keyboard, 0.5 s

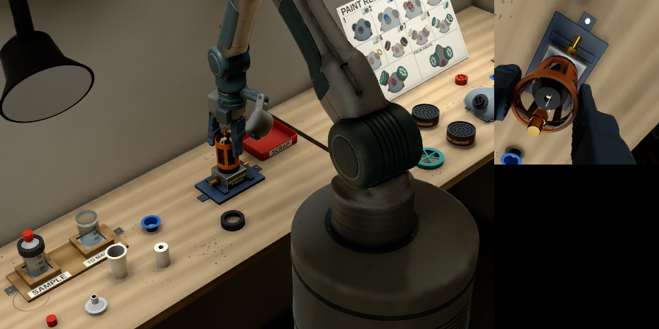R -95 1162 1620, 0 100 -1, 81 0 -59, 58. Base. Camera 1279, -3 60 80, 100 6 0

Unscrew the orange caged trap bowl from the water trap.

> d2 w21 q46 z10
